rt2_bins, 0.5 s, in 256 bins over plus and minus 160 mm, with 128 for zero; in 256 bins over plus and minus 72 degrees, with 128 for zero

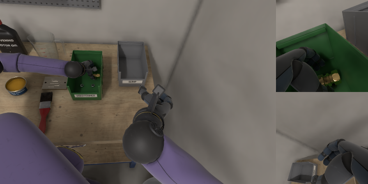R 469 -52 1284, 48 82 -32, 61 -58 -54, 35, tips 17 16 105, 26 67 106, 7 67 106. L 581 353 940, 31 -18 -93, -59 -81 -4, 51, tips 17 -9 106, 26 -76 107, 7 -76 107. Camera 210 -172 1669, 50 30 -81, 64 -76 11

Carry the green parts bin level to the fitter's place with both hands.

0 136 173 87 163 168 117 136 127 116 129 128 136 129 128 132 128 126 131 206 133 129 120 140 128 121 128 128 133 128 128 133 128
